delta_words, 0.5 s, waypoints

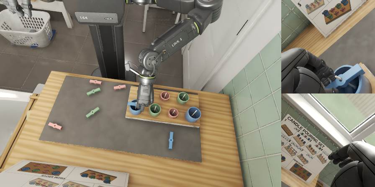R -192 206 324, -5 99 -10, -21 -11 -97, 81, tips 13 -10 103, 18 89 104, 3 90 105, -11 90 102, -24 88 86. L 37 618 289, 0 100 0, 8 0 100, 9, tips 12 -28 105, 20 -49 106, 5 -50 105, -8 -36 48, -18 -35 44. Base. Camera 713, 5 87 48, 100 -6 0

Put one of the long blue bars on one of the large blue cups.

R right 0 L down 1 near 1 open 2t500502500i500498500m500498500r500501500l500500500 B500500500
